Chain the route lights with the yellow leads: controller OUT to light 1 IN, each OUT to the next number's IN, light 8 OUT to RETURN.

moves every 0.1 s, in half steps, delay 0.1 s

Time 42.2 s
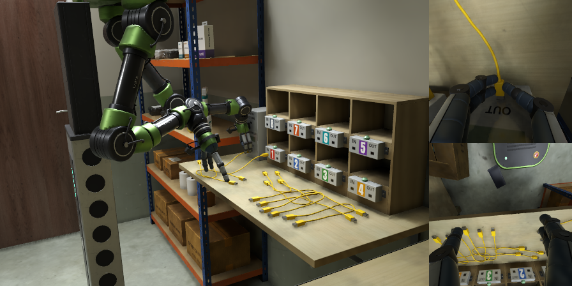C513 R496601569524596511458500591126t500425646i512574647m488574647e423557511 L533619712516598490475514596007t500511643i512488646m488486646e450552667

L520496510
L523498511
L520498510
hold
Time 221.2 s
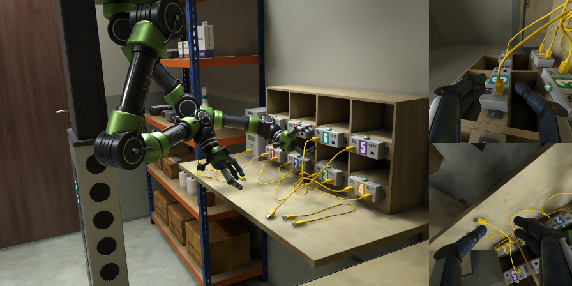C513 R515603551559578520510468594045t500468646i512531647m488531647e434556486 L586583600561481423522597493048t500533645i512469647m488468646e466550632

R553508531559574523500 L461476521
R551508529561572525500 L463458514
R550508528560572528500 L462448503
R550508528561570529500 L458446494504500502500
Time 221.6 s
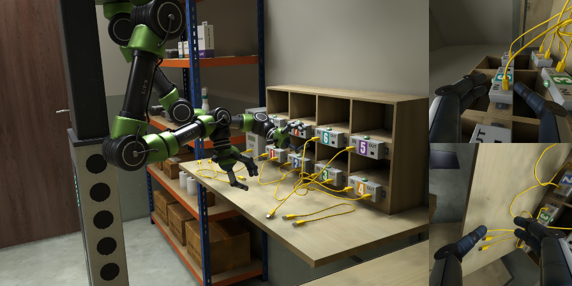C513 R524605556559578521552443564045t500468646i512531647m488531647e433561502 L580580604561482423522597494046t500532646i512469647m488469646e459555632

R549508529560570531500 L435450493517500513500
R546508526560570531500 L407458502532498523500
R535508521557572533500 L380478516552496536500
R522510516553572535500 L364500531564492543500
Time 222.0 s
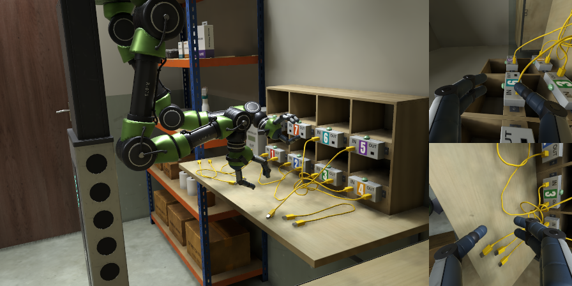C513 R533607561555580524579441513045t500468646i512531647m488531647e438564513 L570572604562492422515599502046t500532646i512469647m488469646e448560630

R506510511548574539500 L359518542570490545500
R492512506542576541500 L362528545574488543500
R479514498533580545500 L362532545575486534500
R471516494523580548500 L363536544575484524500
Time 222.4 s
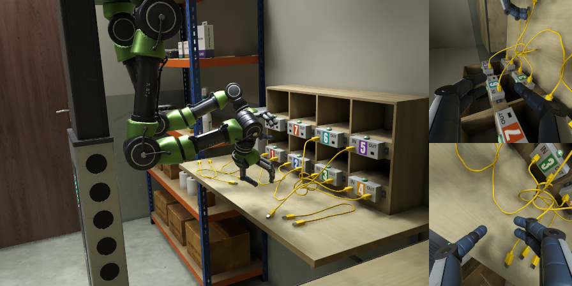C513 R535609563549583526584463461045t500468646i512531647m488531647e441565518 L547575610563537432490591540046t500532646i512469647m488469646e433565627

R472512496505568551500 L361538540576482516500
R478508497490554554500 L361540540576478511500
R487502499482536550500 L360540539578474512500
R492502499481524541500 L362542542578470515500
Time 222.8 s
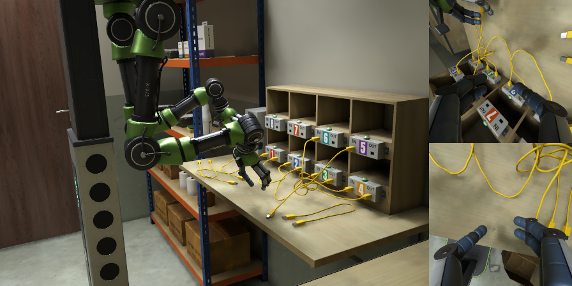C513 R531612563531594514566489426045t500468646i512531647m488531647e442566518 L524582619563568463475563573046t500532646i512469647m488469646e415567623

R496500501486514525500 L365540542571472519500
R497500500 L365540542563476521500
L365540542544486520500
L362542545529496516500
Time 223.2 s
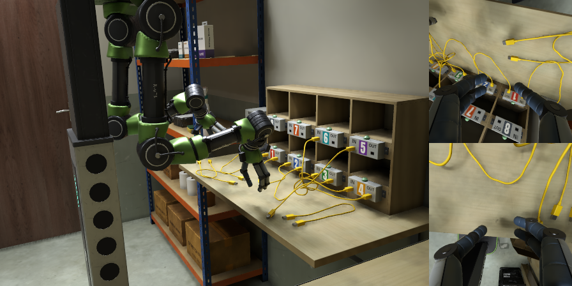C513 R529612562514599503559495419045t500468646i512531647m488531647e450567520 L501589627559581505457526587046t500532646i512469647m488469646e396566627

L361542548514504519500
L364542548508508524500
L376538544500508534500
L391534538496508542500
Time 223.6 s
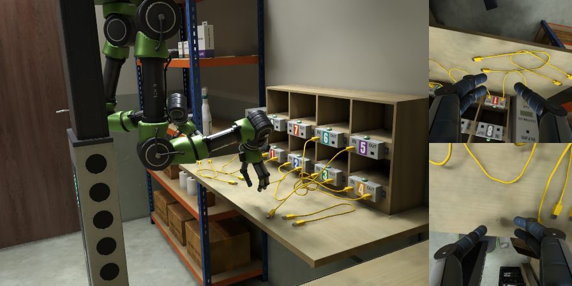C513 R529612562514599503559494419045t500468646i512531647m488531647e450567520 L478596636550585517455509589046t500532646i512469647m488469646e376559634

L417524529492506543500
L443516520490504537500
L468508511492502526500
hold
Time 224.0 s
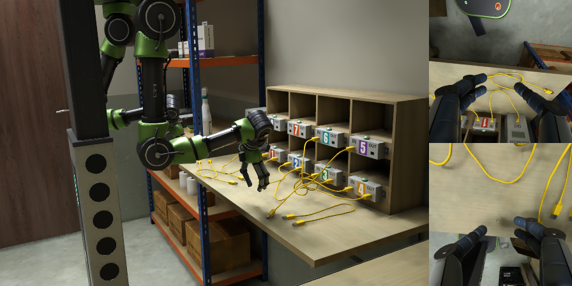C513 R529612562514599503559494419045t500468646i512531647m488531647e450567520 L462601642531594513458502591046t500532646i512469647m488469646e367555628

hold
hold
hold
hold
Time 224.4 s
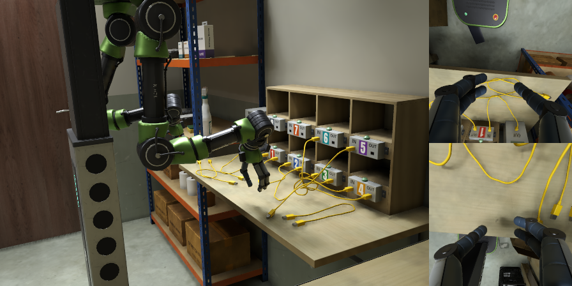C513 R529612562514599503559494419045t500468646i512531647m488531647e450567520 L460601643523597510458501591046t500532646i512469647m488469646e368556626

L499500498
R500500497 L500502497
hold
R500500497
hold
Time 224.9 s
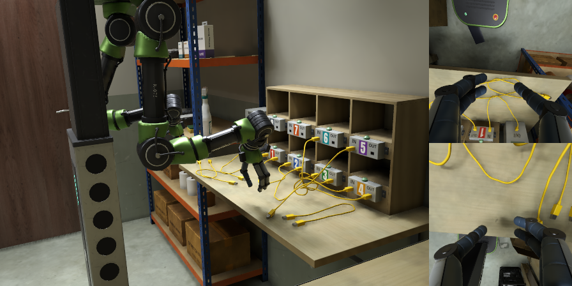C513 R529612562514599503559494419045t500468646i512531647m488531647e450567520 L460602643523597510458501591046t500532646i512469647m488469646e368556626

hold
B500496500
B500484500
B501468500
B501455500
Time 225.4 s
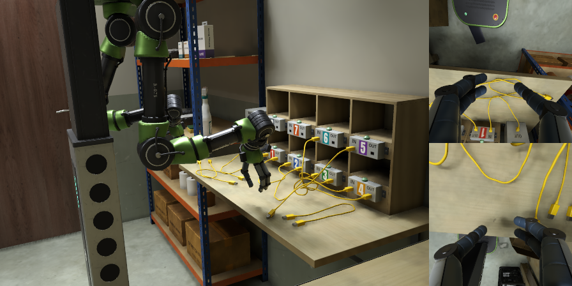C513 R530612561514599503559494420045t500468646i512531647m488531647e451567518 L460602641524597510458501591046t500532646i512469647m488469646e369556624

B501450500
B501453500
B501465500
B501482500
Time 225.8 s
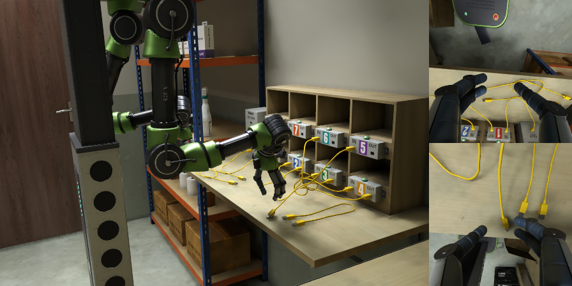C513 R540613540514599504559495419045t500468646i512531647m488531647e460567502 L471601620523597511458500591046t500532646i512469647m488469646e378556608

hold
hold
hold
hold
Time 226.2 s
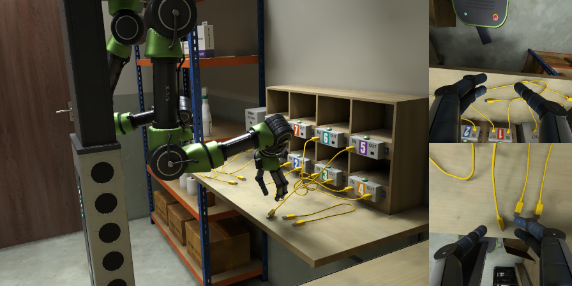C513 R540612540514599503559494420045t500468646i512531647m488531647e462567497 L470602621523597510458501591046t500532646i512469647m488469646e379556603

hold
hold
hold
hold
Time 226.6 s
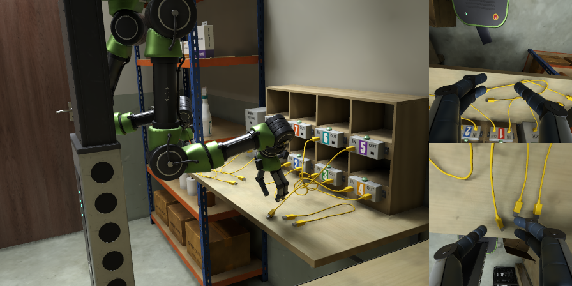C513 R541612539514599503559495419045t500468646i512531647m488531647e462567498 L471602619523597510458501591046t500532646i512469647m488469646e380556604

L495500504
hold
hold
hold
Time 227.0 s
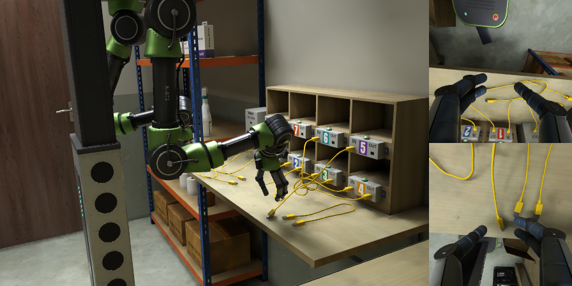C513 R541612539514599503559494420045t500468646i512531647m488531647e462567498 L471602620523597510458501591046t500532646i512469647m488469646e380556604

R500510497494500509500
R499520498490500520500
R500528500486500525500
R501528502488500524500
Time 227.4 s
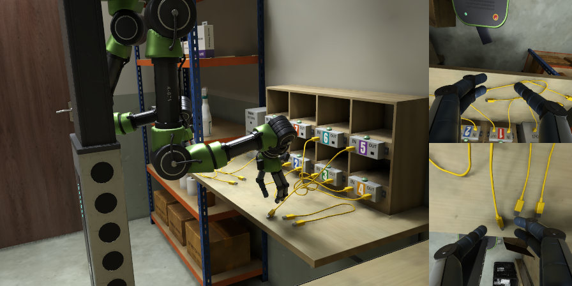C513 R541614539507600500559496420045t500468646i512531647m488531647e464567498 L471602619523597510458501591046t500532646i512469647m488469646e380556604

R500520500
hold
R497502500498500501500
hold
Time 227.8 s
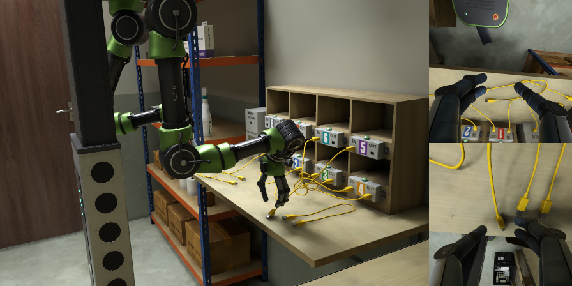C513 R541618539499600496560497420045t500468646i512531647m488531647e470567500 L471602620523597510458501591046t500532646i512469647m488469646e380556604

hold
R499498498
hold
hold
hold
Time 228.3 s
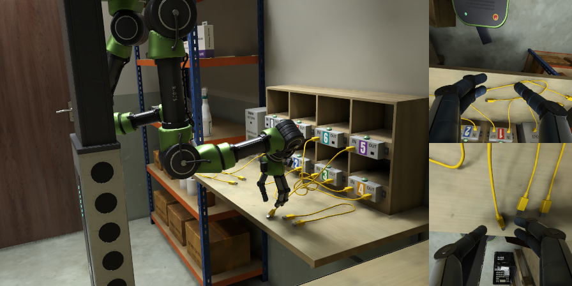C513 R541618539499600495560497420045t500468646i512531647m488531647e470567500 L471602620523597510458501591046t500532646i512469647m488469646e380556604

R500504500496500505500t500505500i500495500m500495500
R500508500494502512500
R501518502492502516500t500505500i500494500m500495500
R501526502490502517500t500505500i500494500m500495500
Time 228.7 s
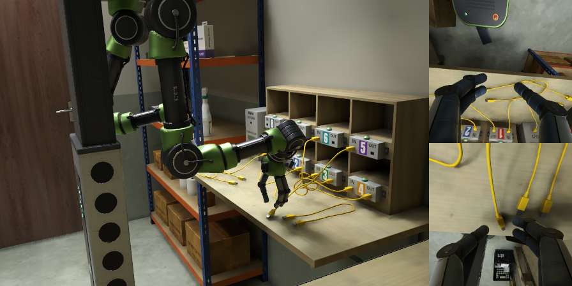C513 R541619539495600493559497420038t500472646i512527647m488527647e472567501 L471602620523597510458501591046t500532646i512469647m488469646e380556604

R501532502492502516500t500504499i500497499m500497499
R500532500492502513500t500514496i500490497m500489497
R500530500t500504499i500497499m500497499
R499526498t500510497i500491498m500492498
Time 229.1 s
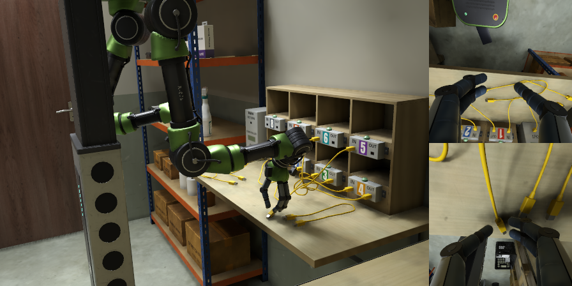C513 R541624539486598488558499419021t500482644i512519645m488520645e477567503 L471602620523597510458501591046t500532646i512469647m488469646e380556604

R499518498t500495502i500503502m500503502
R499512498
hold
Rt500497501
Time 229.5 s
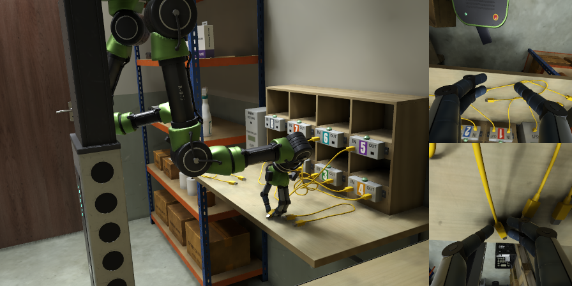C513 R541627539485598488558499419022t500480645i512519646m488520646e478567503 L471602620523597510458501591046t500532646i512469647m488469646e380556604

Ri500501500
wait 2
R497498500500498500500t500505500i500494500m500494500
R496498501500496500500
Rt500505500i500494500m500494500
Rt500505500i500494500m500494500
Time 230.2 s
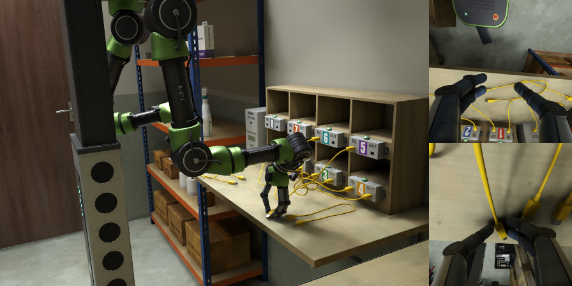C513 R541627539485598488559499419019t500481646i512518647m488518647e478567503 L471602620523597510458501591046t500532646i512469647m488469646e380556604

R500500500500498500500t500505500i500494500m500494500
Rt500505500i500494500m500494500
Rt500501500i500494500m500499500
Rt500507497i500494497m500494497
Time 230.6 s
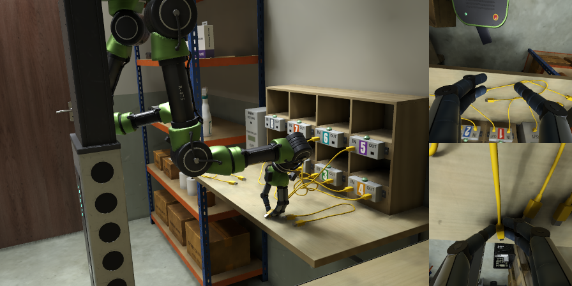C513 R541627539485598487560499420010t500485646i512512647m488513648e478567503 L471602620523597510458501591046t500532646i512469647m488469646e380556604

Rt500519491i500486493m500485493
Rt500529483i500479488m500477488
Rt500530482i500477488m500476488
Rt500526485i500478489m500477489
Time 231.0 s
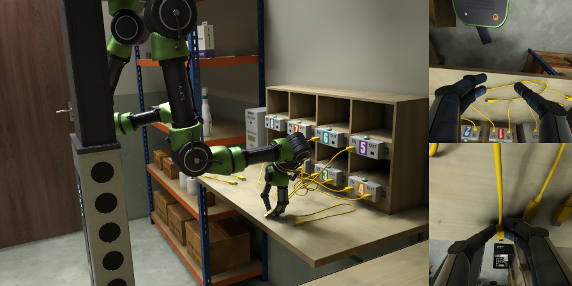C513 R541627539485598487560499420006t500487645i512511647m488511647e479567503 L471602620523597510458501591046t500532646i512469647m488469646e380556604

Rt500519490i500482491m500481491
Rt500518491i500485493m500482492
hold
R496488498506500491500
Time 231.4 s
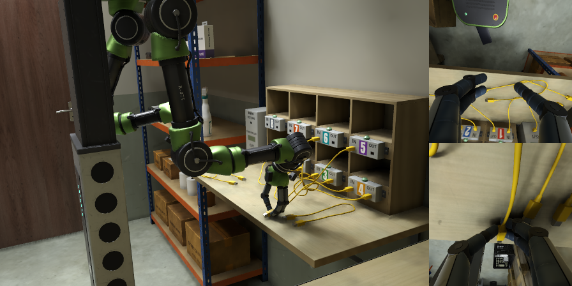C513 R541627539485598487560499420004t500490643i512509646m488512647e478567503 L471602620523597510458501591046t500532646i512469647m488469646e380556604

R496474498512498476500
R492456496525496457500
R491438494532494442500
R495414494532484432500t500520490i500484492m500481491
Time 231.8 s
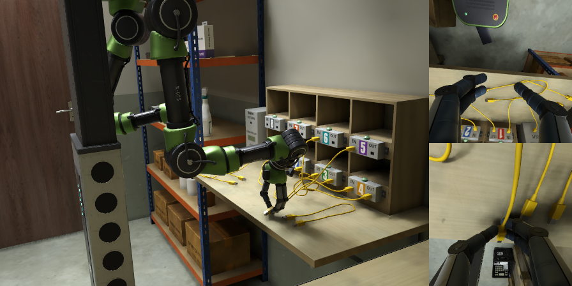C513 R541624539497600493561497421004t500490643i512509646m488512647e472567501 L471602620523597510458501591046t500532646i512469647m488469646e380556604

R508392494524474428500t500522488i500482491m500479490
R530396493506456431500t500525486i500479489m500476488
R551414492484442435500t500526485i500478489
R568440492462434446500
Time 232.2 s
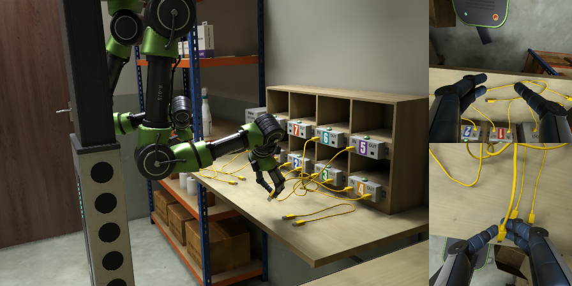C513 R542610539532594509566485426003t500490643i512509646m488511647e453566495 L471602620523597510458501591046t500532646i512469647m488469646e380556604

R577456490450432452500t500522488i500481491m500479490
R577466490442438455500t500518491i500485493m500482492
R573472491440442452500t500519490i500484492m500481491
R566476491444448444500t500522488i500482491m500479490
